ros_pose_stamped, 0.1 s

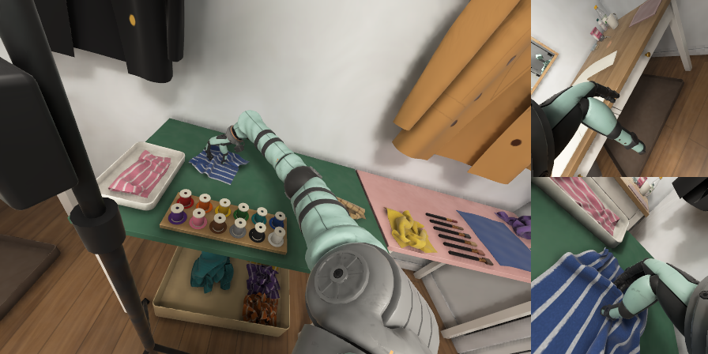R 636 -543 12, 0 1 -100, 93 36 1, 35, tips 13 8 104, 18 55 105, 3 56 105. L 666 221 168, 0 0 -100, -99 -16 0, 81, tips 13 10 103, 18 -89 104, 3 -89 105. Base. Head -55 30. Camera 212 -74 498, 31 -71 -63, -78 -57 26
right_pose: {position: {x: 0.6361, y: -0.5428, z: 0.0123}, orientation: {x: -0.566, y: -0.824, z: -0.005, w: 0.003}}
right_gripper: {position: 0.0346}
right_thumb: {thumb_x: 0.0125, thumb_y: 0.0079, thumb_z: 0.1044}
right_index: {index_x: 0.0175, index_y: 0.0546, index_z: 0.1053}
right_middle: {middle_x: 0.0032, middle_y: 0.0555, middle_z: 0.1048}
left_pose: {position: {x: 0.6660, y: 0.2209, z: 0.1679}, orientation: {x: 0.762, y: -0.647, z: 0.000, w: 0.002}}
left_gripper: {position: 0.0806}
left_thumb: {thumb_x: 0.0127, thumb_y: 0.0103, thumb_z: 0.1033}
left_index: {index_x: 0.0178, index_y: -0.0890, index_z: 0.1043}
left_middle: {middle_x: 0.0034, middle_y: -0.0895, middle_z: 0.1053}
base: {forward: 0.0000, left: 0.0000, turn_left: 0.000}
head: {pan: -0.961, tilt: 0.522}

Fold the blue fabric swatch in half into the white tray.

right_pose: {position: {x: 0.6376, y: -0.5420, z: 0.0084}, orientation: {x: -0.566, y: -0.824, z: -0.003, w: 0.005}}
right_gripper: {position: 0.0294}
right_thumb: {thumb_x: 0.0126, thumb_y: 0.0089, thumb_z: 0.1044}
right_index: {index_x: 0.0175, index_y: 0.0496, index_z: 0.1053}
right_middle: {middle_x: 0.0032, middle_y: 0.0515, middle_z: 0.1048}
left_pose: {position: {x: 0.6662, y: 0.2206, z: 0.1679}, orientation: {x: 0.762, y: -0.647, z: 0.000, w: 0.001}}
base: {forward: -0.0001, left: 0.0000, turn_left: -0.001}
